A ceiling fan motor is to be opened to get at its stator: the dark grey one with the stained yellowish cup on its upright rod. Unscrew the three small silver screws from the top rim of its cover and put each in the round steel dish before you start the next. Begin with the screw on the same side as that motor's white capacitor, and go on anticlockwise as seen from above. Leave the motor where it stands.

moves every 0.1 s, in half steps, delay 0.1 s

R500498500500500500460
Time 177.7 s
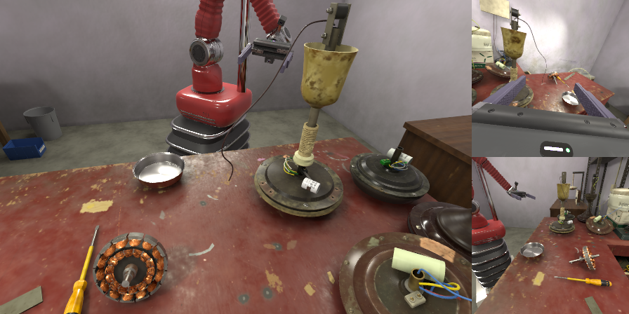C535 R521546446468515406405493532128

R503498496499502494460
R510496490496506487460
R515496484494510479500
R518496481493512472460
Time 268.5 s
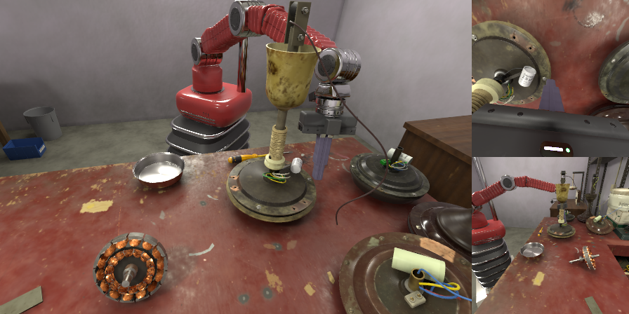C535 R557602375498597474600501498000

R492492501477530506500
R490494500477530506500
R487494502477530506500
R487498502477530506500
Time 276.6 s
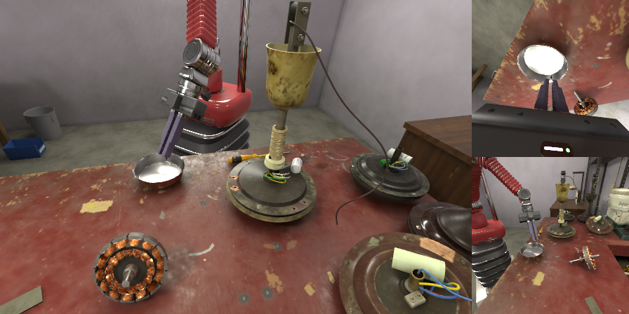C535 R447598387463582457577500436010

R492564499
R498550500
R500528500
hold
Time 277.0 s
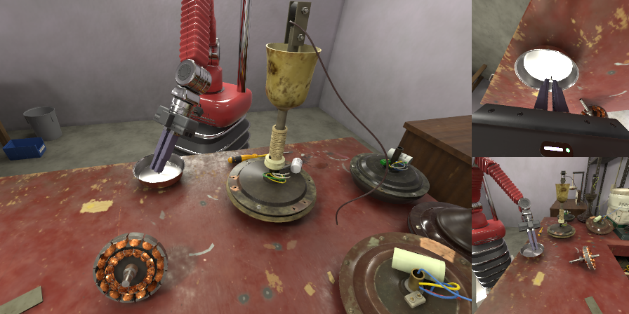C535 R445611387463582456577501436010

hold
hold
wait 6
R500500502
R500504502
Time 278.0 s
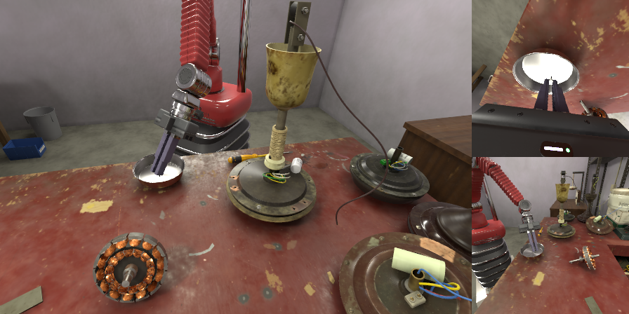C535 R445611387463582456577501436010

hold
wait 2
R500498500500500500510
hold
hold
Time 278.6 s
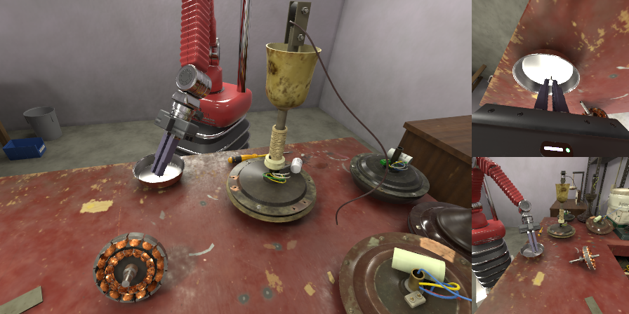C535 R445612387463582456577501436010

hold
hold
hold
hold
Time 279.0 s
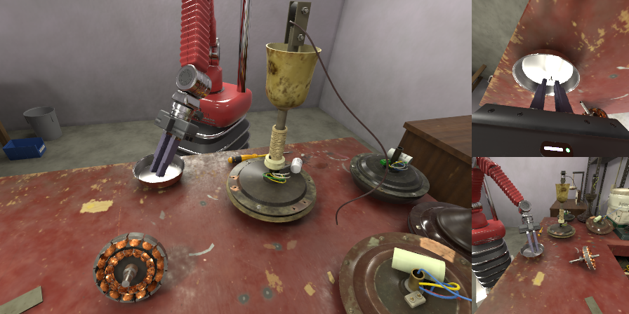C535 R445612387463582456577501436020

hold
R504470503
R507442507500500500520
R515420517503504496500
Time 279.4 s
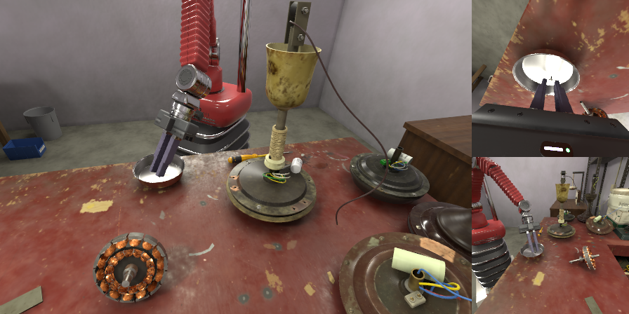C535 R445608387463582456577501436020

R522422528508508491500
R538448541515512484500
R550484549520516479500
R562504551523516473500
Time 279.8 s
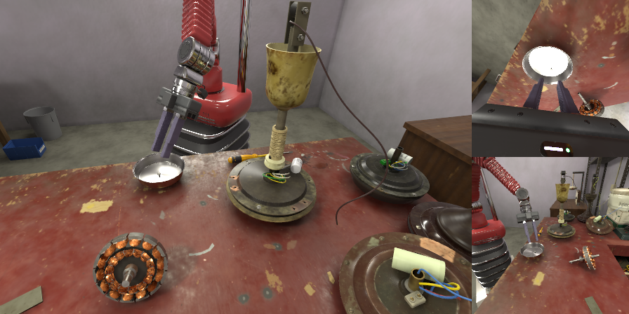C535 R451596393467587464573499431040

R568502550521516471500
R577496548522514469500
R582492543522512467500
R583486539520510465500
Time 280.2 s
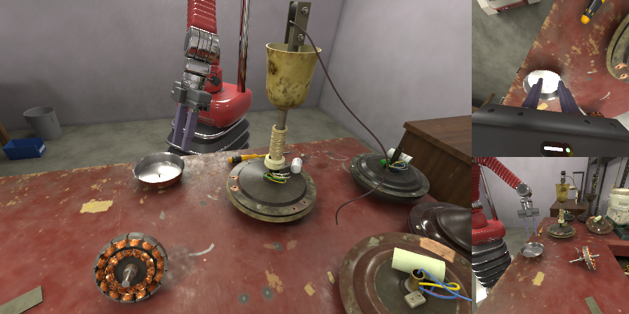C535 R465596403482596480564497423040

R579480534520512467500
R574476529520514467500
R569478526522514467500
R559486524524514470500
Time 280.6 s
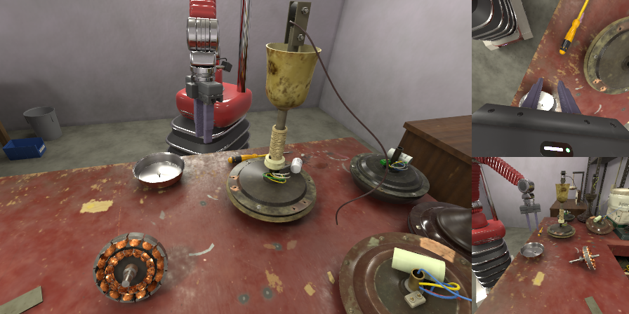C535 R481593410503600494556493417040

R551494523523514472500
R547504522523514472500
R545512522525512470500
R547522520525510470500
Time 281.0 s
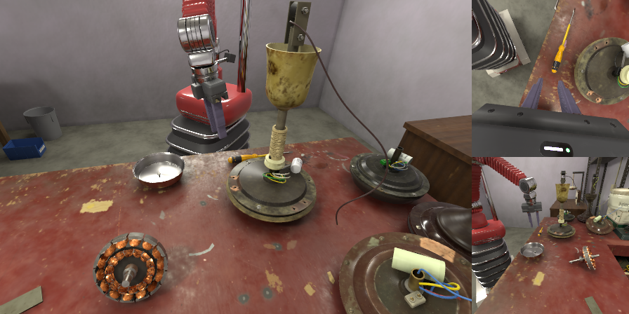C535 R492592415523597509547497412040

R548524518522508467500
R550522517520508467500
R551520513518508465500
R551518509516508464500
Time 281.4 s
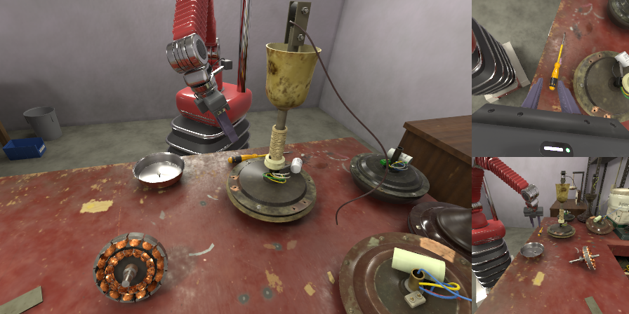C535 R502597418544587521541501409040

R548516506514508464500
R544520502512506468500
R536528500509506473500
R522538500505504483500
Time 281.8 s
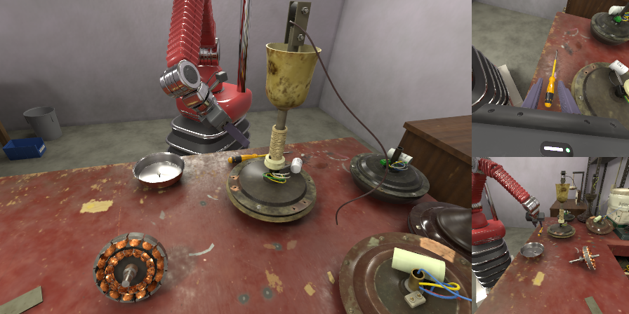C535 R510601419563574526537501407040

R510542500502504490500
R502530500501502496500
hold
R500498500
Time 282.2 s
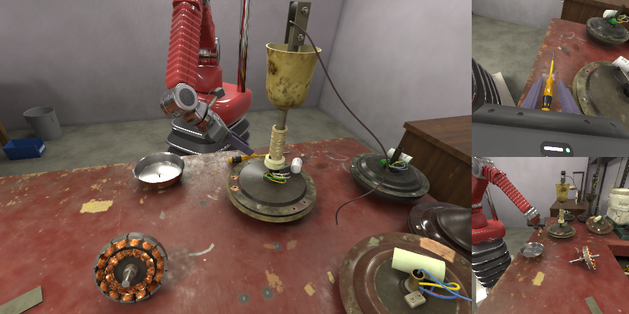C535 R513609419569567526535500406040

hold
hold
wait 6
R500508502500502500500
R502520502500504500500
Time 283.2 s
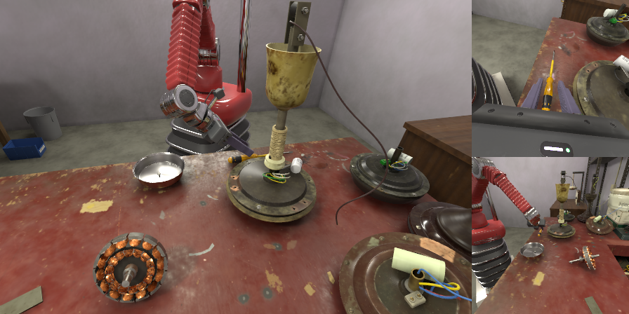C535 R513609419569567526535500406040

R502530502500504500500
R502532500500504500500
R500528500
R500522500
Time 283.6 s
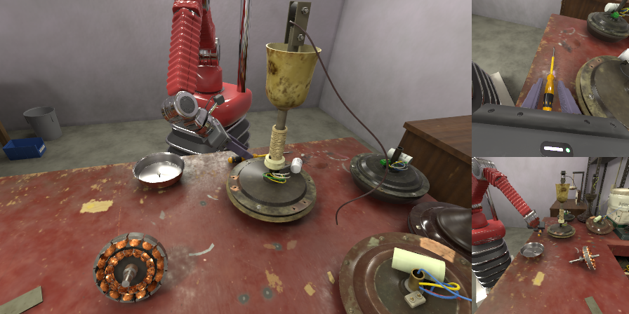C535 R513616419570567524533500405040

R500510500
hold
hold
R500498502500500500461
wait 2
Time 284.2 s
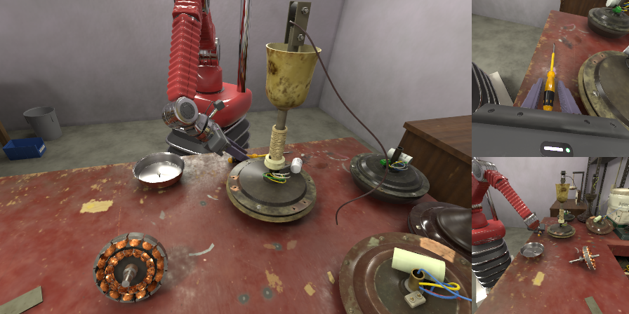C535 R513618419570567524532500405040

hold
hold
hold
hold
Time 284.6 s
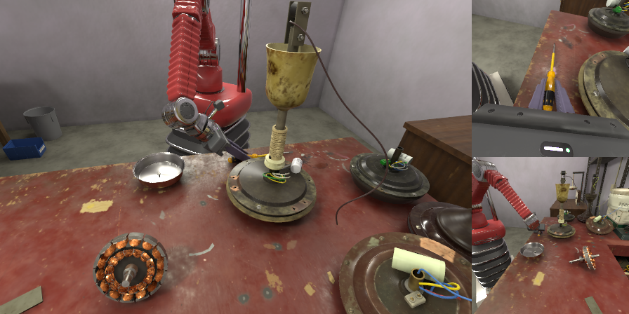C535 R513618419570567524532500405023

hold
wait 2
R500470500
R502442500498498502500
R503422505491490503500
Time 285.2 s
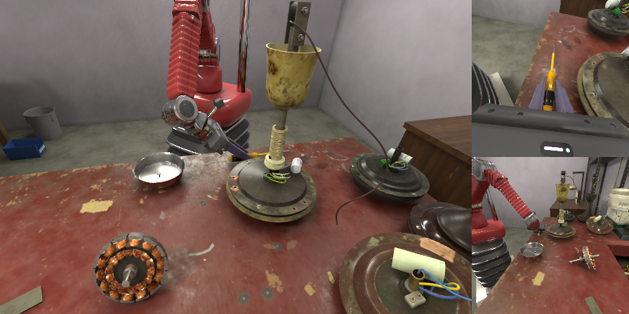C535 R513613419570567524533500405023

R505422509485482504500
R505426509481476505500
R506432511479474506500
R506438511478472508500
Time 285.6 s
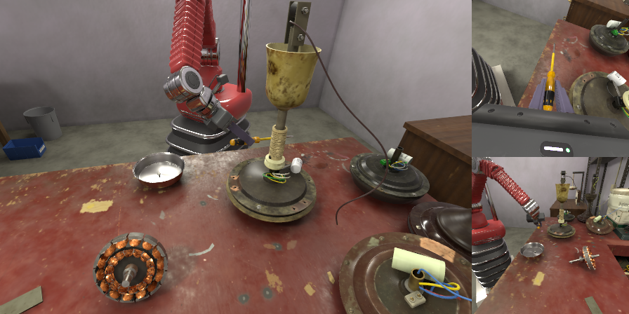C535 R514598421564573525547490412023

R506440511478472508500
R506442511480472509500
R508446512480470509500
R508450510480470509500
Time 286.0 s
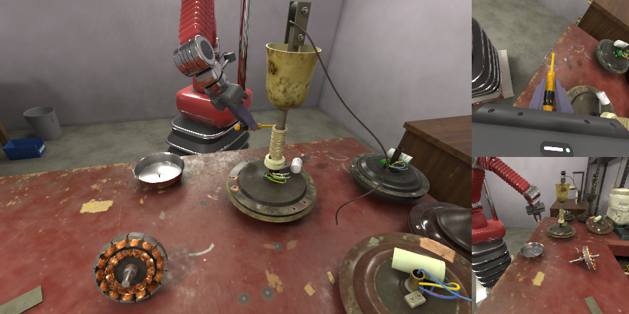C535 R516587423553581526564481425023

R509452508480470509500
R509454508480472509500
R509460506482470511500
R510464504482470511500
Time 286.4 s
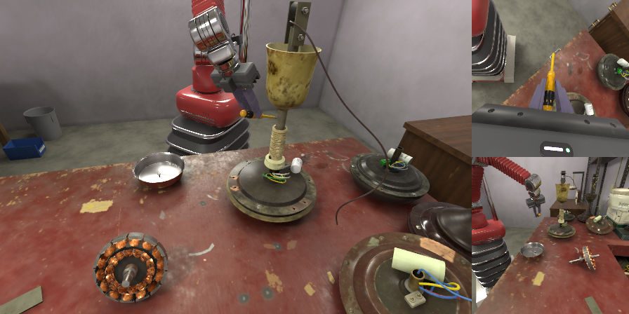C535 R517578424542587524579477444023

R510468500482470511500
R511470498480472509500
R511474498482472509500
R509476495482470511500
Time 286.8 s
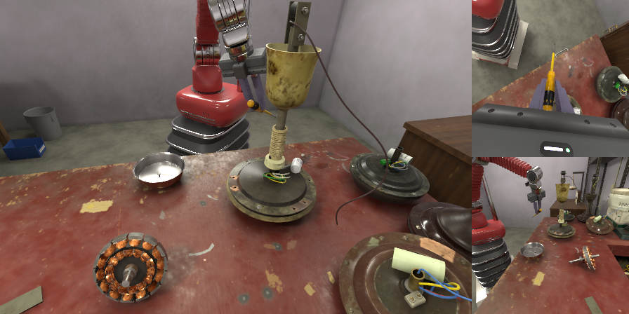C535 R519572424531593520591477464023

R512478492480470511500
R512480490480470509500
R512482490480472509500
R510486490480472509500
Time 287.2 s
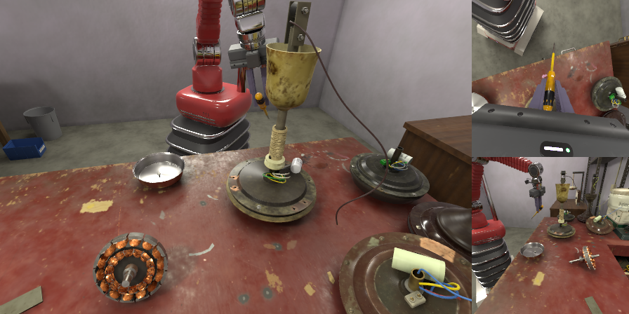C535 R522569422521597512597481487023

R510486488480470509500
R509488485480470509500
R511488486480470509500
R509490485480470509500
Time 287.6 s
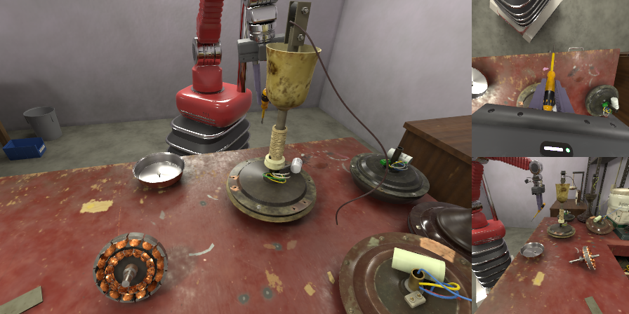C535 R524567419513599502599487511023

R511490486480470509500
R511490486481470507500
R511488486483470507500
R509490485483470507500
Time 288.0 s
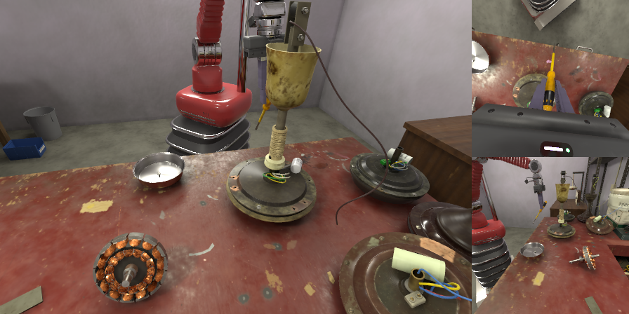C535 R526565416508599492594495533023

R509490485482470509500
R511490486480470509500
R513488486480470509500
R510488488483470507500
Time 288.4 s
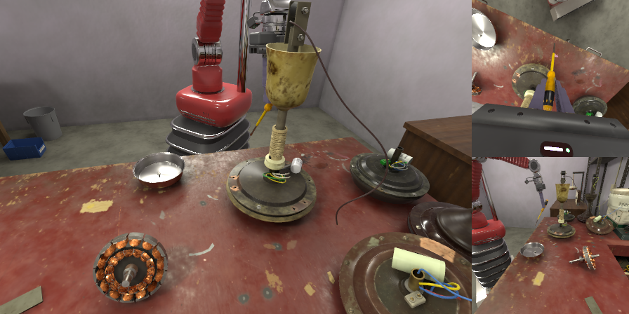C535 R528563413505598480585506552023

R510488488483468507500
R512488488482468509500
R512488488482470509500
R512488488482470509500
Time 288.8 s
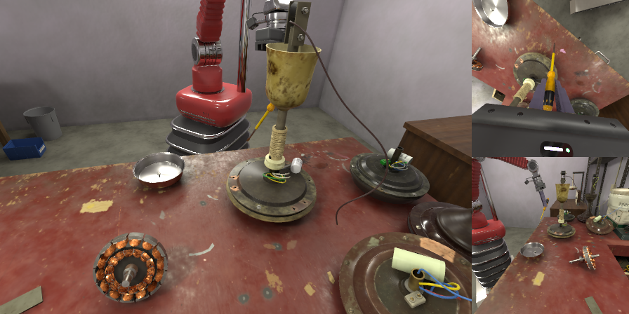C535 R530562410505595469571518568023

R514488490482470509500
R515488493484470509500
R514488492484470509500
R515494484484472509500
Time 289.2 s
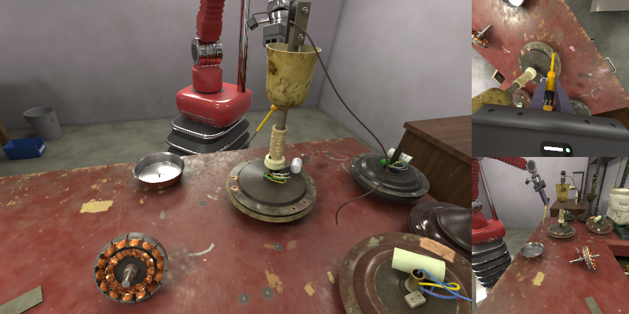C535 R533560408506591460553531579023

R518504479486476508500
R517520472493486505500
R513526470
R506520479
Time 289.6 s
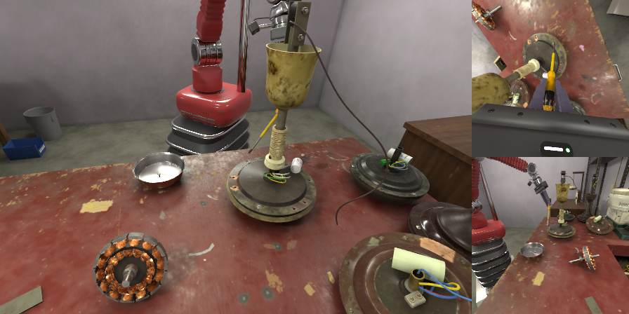C535 R536563403507589455542538582023

R501506492498500500500
hold
hold
hold
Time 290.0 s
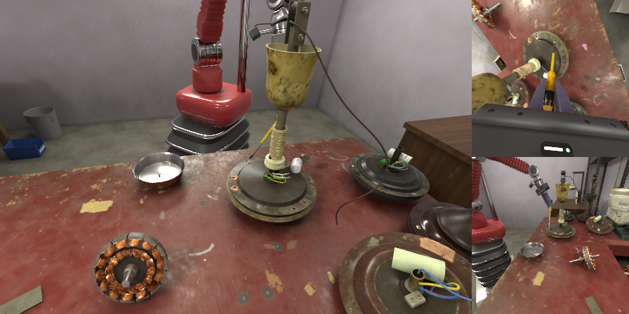C535 R537564402507589455542538582023

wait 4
R501498496
R500502490
R500504490
R499504496
R500502498
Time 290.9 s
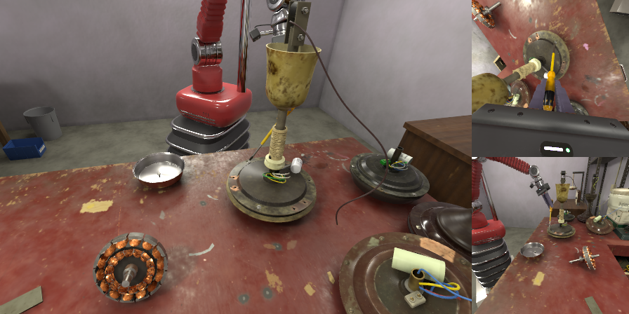C535 R537565400507589455543538582023

hold
hold
hold
R500500500
hold
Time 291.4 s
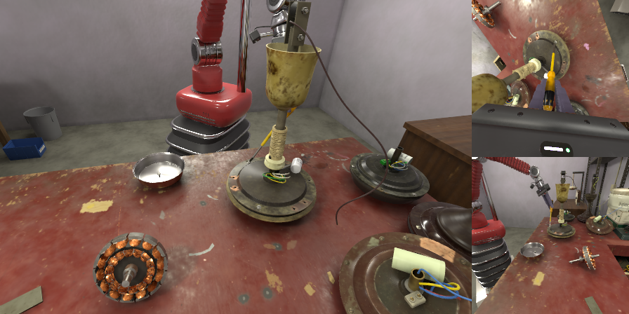C535 R537566400507589455543538582023

R498500500
hold
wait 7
R500500502
R500502502
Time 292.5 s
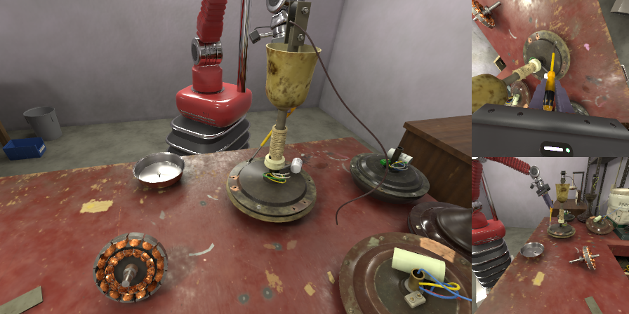C535 R536566400507589455542539582023

R499502504
R499502504
R499500506
R501500506
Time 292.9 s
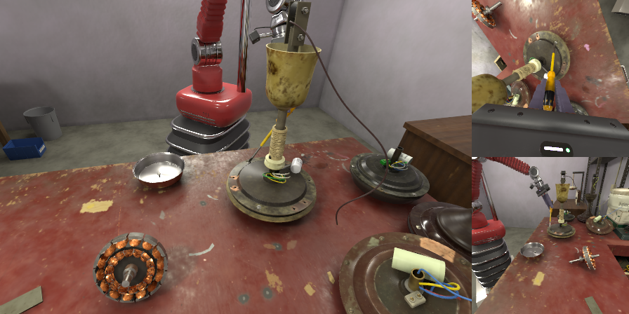C535 R536566400507588454542539582023

R501500504
hold
hold
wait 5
R499498506502492500500
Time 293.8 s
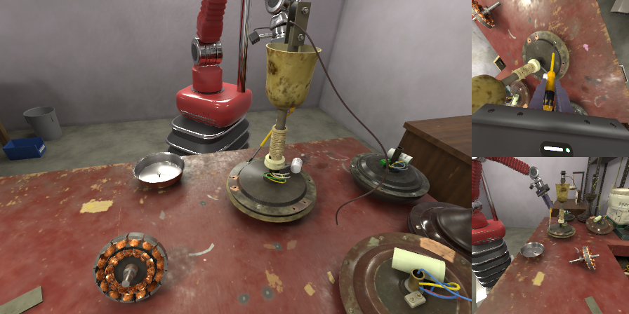C535 R536566401507589454542539582023

R496500510502484500500
R493502515500480500500
R491504517500476500500
R488506520500472500500
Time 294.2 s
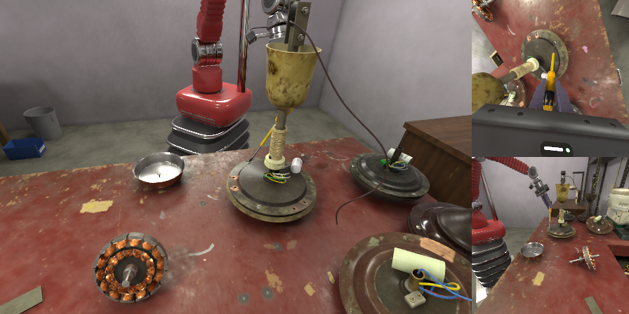C535 R536566403512588455534539586023

R488506524504466501500
R487504528504464501500
R489502529506462501500
R489498529506462501500
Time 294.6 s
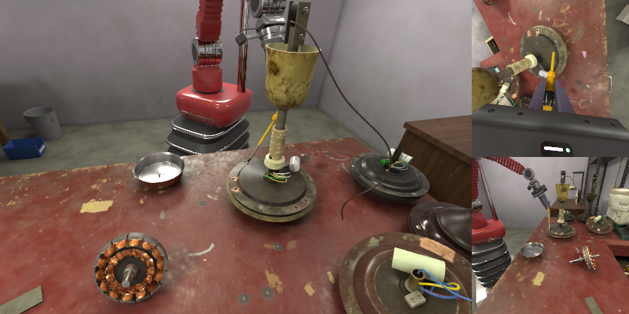C535 R533567407521588457516540590023

R487496528506462501500
R485494528506462501500
R485494526506462503500
R484494524504464503500
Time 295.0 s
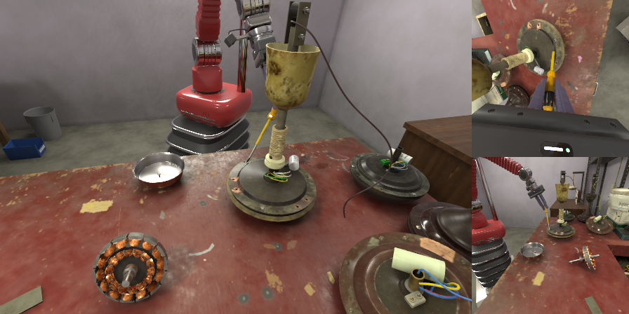C535 R530567411530588464494539592023

R484492520502468500500
R494486511502484500500
R506480503502500502500
R508474501
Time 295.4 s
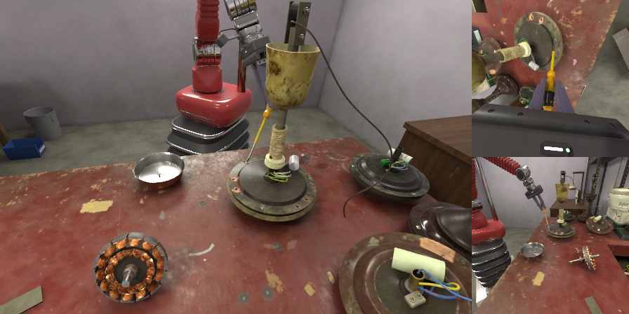C535 R528567414535589471480538590023

R504472501
R502478500
R500492500
hold
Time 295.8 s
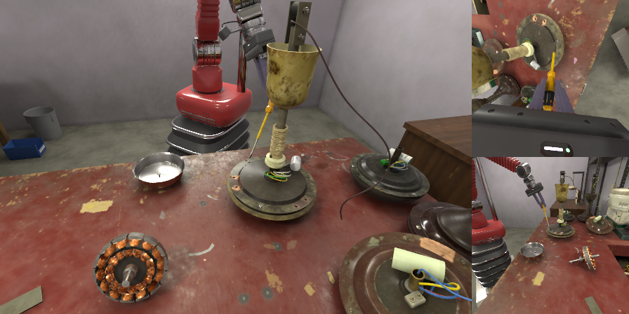C535 R528563414534589470481538591023

hold
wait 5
R504502499500508500500
R509504495500514502500
R511506494500516502500
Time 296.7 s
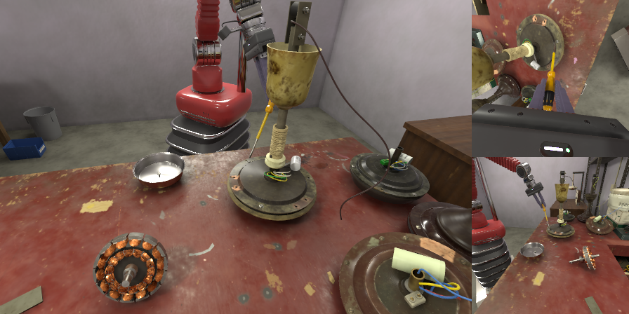C535 R529564414533589469484538591023

R508504491500514502500
hold
R502498498
hold
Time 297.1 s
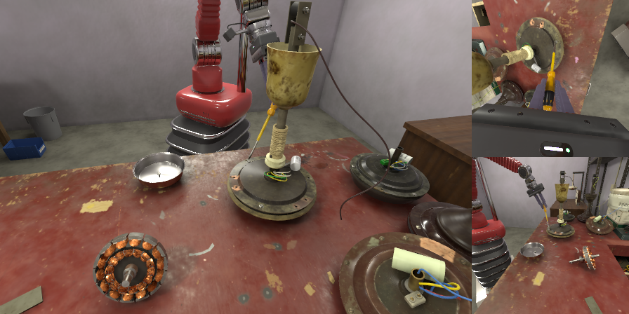C535 R530565413529590467490538592023

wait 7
R500500500
R502502500
R502502500
hold
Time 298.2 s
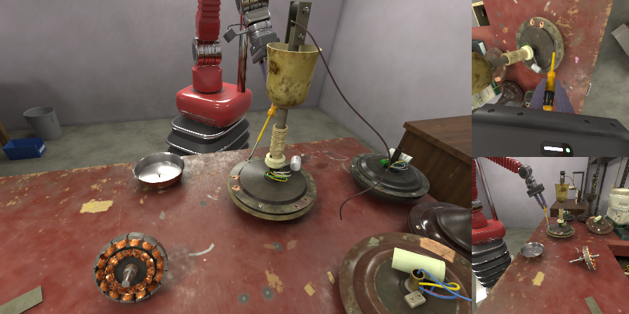C535 R531566413530590467490538592023

hold
R500500500
hold
R500500500
hold
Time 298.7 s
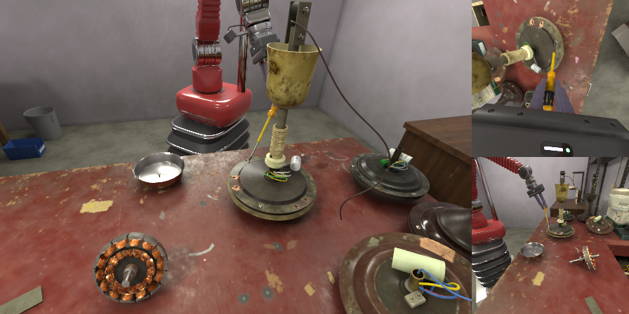C535 R530566412530590467490538592023

R500498500
hold
hold
R500498500
R500500500
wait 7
R500500500
R500502502
R497502504
hold
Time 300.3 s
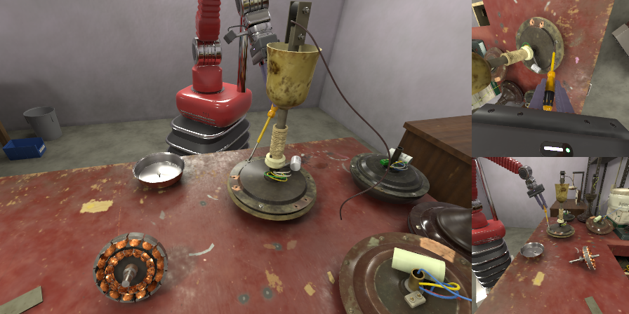C535 R530566412529589466490538592023

R497500504
R497498504
R497496504500502500500
hold
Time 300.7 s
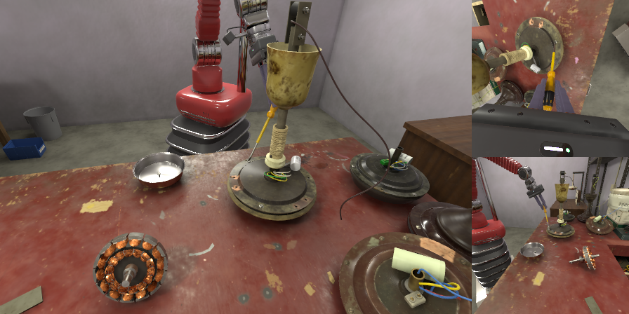C535 R530567413530589466490538592023

hold
hold
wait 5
R495498503502494500500
R493500507502486500500
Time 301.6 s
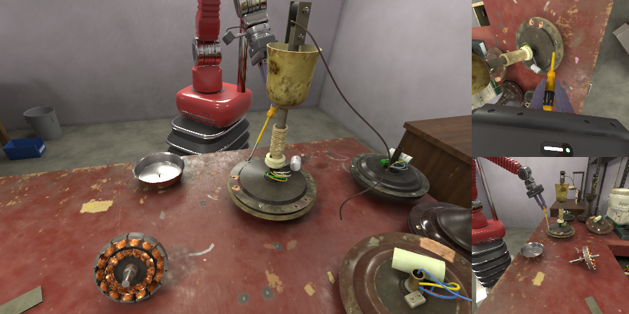C535 R530567413530589466491539592023

R488502508502478500500
R484504511500476502500
R480504513500470500500
R477504516500466500500
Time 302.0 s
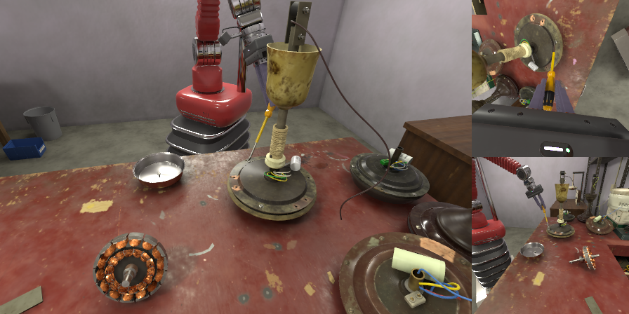C535 R527567415535589471476538589023

R475502514502464500500
R473500514502464502500
R473498514500464502500
R474496512500468502500
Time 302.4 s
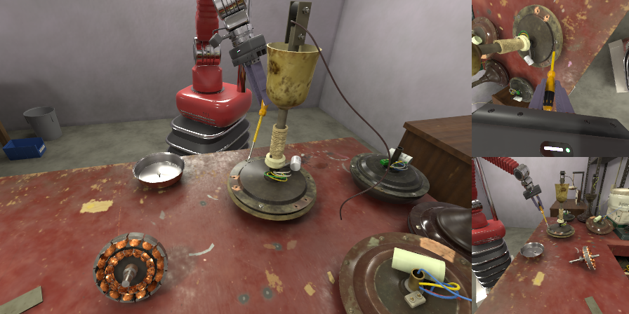C535 R522567418541589481454538580023

R489490506500486502500
R502484502502502502500
R508480503502508502500
R502480500
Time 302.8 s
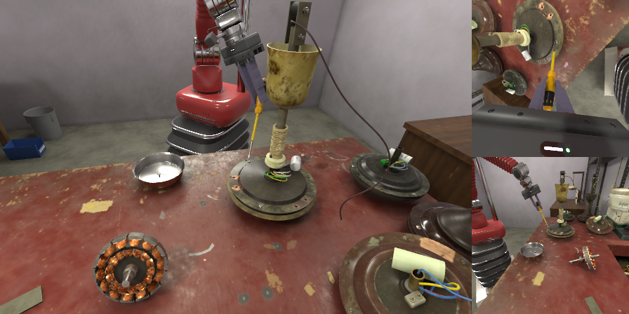C535 R520566419542590485448537577023

R500486500
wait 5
R500496500
hold
R500496502
R493484517500502498500
